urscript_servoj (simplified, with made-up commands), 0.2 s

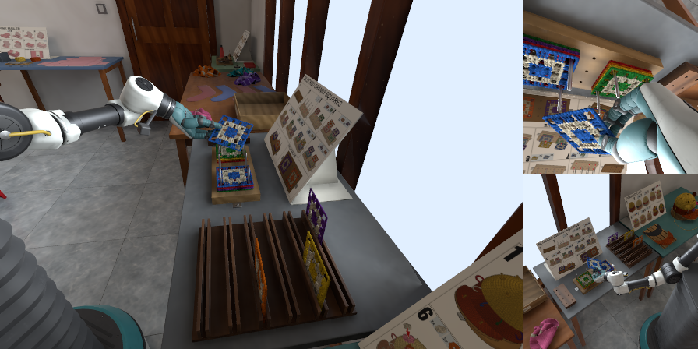R joints 24 -5 58 -56 -52 -77, 589 -332 150, 43 -90 -4, 39 23 -89, 1, tips 15 38 124, 23 55 125, 6 54 125, -10 42 56, -22 42 51. Torso joints 444. Base. Camera -1 -700 445, 78 29 -56, 37 -93 3
servoj([0.4257, -0.0927, 1.0168, -0.9742, -0.9130, -1.3475])
rq_move(251)
set_thumb([0.015, 0.038, 0.124])
set_index([0.023, 0.055, 0.125])
set_middle([0.006, 0.054, 0.125])
set_ring([-0.010, 0.042, 0.056])
set_little([-0.022, 0.042, 0.051])
set_torso([0.444])
set_base([0.000, 0.000, 0.0000])

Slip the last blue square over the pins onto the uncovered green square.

servoj([0.4851, -0.1019, 0.8938, -0.9182, -0.8492, -1.6525])
rq_move(255)
set_thumb([0.015, 0.051, 0.119])
set_index([0.022, 0.049, 0.122])
set_middle([0.006, 0.047, 0.122])
set_ring([-0.011, 0.043, 0.056])
set_base([0.000, 0.000, 0.0001])
